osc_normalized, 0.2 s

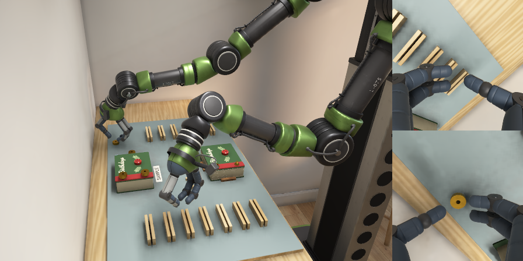R 769 -253 855, 0 0 -100, -87 50 0, 30, tips 0 -24 129, 12 23 131, -12 23 131. L 618 267 953, 12 18 -98, 75 63 21, 16, tips 0 17 129, 12 -16 131, -12 -16 131. Base. Camera 726 867 1484, -21 -85 -48, -97 23 1

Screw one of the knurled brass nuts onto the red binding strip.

[0.000, -0.001, -0.074, 0.000, 0.000, 0.000, 0.53, 0.000, 0.000, 0.000, 0.000, 0.000, 0.000, 0.000, 0.000, 0.000, 0.000, 0.000, 0.000, 0.000, 0.000, 0.000, 0.76, 0.000, 0.000, 0.000, 0.000, 0.000, 0.000, 0.000, 0.000, 0.000, 0.000, 0.000, 0.000]
